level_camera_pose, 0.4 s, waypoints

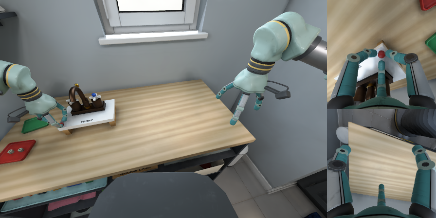R 277 308 334, 0 100 0, -100 0 -1, 142, tips 0 -82 147, 71 41 147, -71 41 147. L -483 424 356, 3 100 1, -99 3 -13, 25, tips 0 20 147, 18 -10 147, -18 -10 147. Base. Camera 511, 0 69 72, 100 0 0
R569577334500600500400500499142t500500500i500500500m500500500 L379606339503600501401503487025t500500500i500500500m500500500 B500500500

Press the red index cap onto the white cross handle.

L379608339503600501401504489001t500494500i495503500m505503500
